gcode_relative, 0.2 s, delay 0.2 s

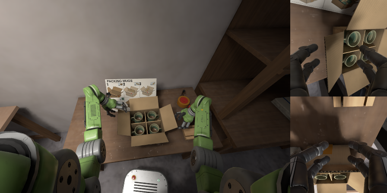R 476 -202 138, -8 34 -94, -98 -21 0, 40, tips 18 -28 147, 18 28 146, -18 28 146, -18 -28 146. L 500 225 197, 9 -44 -90, 19 -88 44, 86, tips 18 51 147, 18 -51 147, -18 -51 147, -18 51 147. Base. Head 5 52. Camera 108 9 897, 61 5 -79, 9 -100 0

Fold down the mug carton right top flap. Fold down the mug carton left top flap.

T1 G91 G1 X0.0 Y0.0 Z0.0 A0.0 B0.0 C0.0 S39.6
T2 G91 G1 X0.3 Y-2.3 Z-5.8 A0.0 B0.0 C0.0 S85.7
